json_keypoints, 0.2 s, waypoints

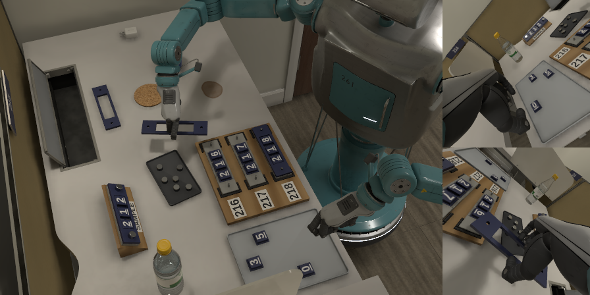R 575 -348 80, 0 -1 -100, 75 66 -1, 26, tips 17 19 108, 16 76 108, 6 44 65. L 600 188 158, 0 0 -100, -87 50 0, 22, tips 16 -21 107, 16 -73 108, 7 -44 74. Base. Camera 1214 386 1228, -46 -40 -79, -66 75 0
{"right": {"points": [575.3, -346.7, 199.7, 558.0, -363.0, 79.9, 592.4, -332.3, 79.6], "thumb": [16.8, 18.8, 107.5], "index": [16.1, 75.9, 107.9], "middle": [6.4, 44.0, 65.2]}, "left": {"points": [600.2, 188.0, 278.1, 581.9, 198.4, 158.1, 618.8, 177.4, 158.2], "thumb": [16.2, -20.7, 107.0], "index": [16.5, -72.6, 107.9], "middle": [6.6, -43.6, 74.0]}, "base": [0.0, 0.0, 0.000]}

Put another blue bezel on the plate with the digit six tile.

{"right": {"points": [571.0, -315.8, 199.7, 556.8, -322.4, 79.7, 585.1, -308.2, 79.7], "thumb": [17.7, 38.3, 100.5], "index": [19.1, 57.6, 100.0], "middle": [6.4, 44.0, 63.2]}, "left": {"points": [600.4, 187.8, 278.3, 581.9, 198.3, 158.3, 618.8, 177.5, 158.3], "thumb": [16.3, -20.8, 107.0], "index": [16.2, -71.7, 107.8], "middle": [6.6, -43.6, 73.3]}, "base": [-0.1, 0.2, 0.000]}
